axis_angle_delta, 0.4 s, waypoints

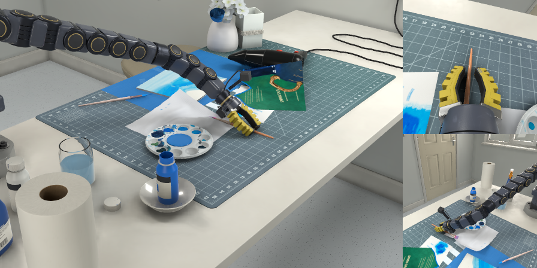R 557 -379 16, 12 -80 -58, -99 -15 -1, 21. Camera -512 -1106 715, 67 56 -49, 65 -76 1

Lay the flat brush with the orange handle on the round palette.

rotation: -0.25 0.44 -0.86 0.6; gripper: 1.7
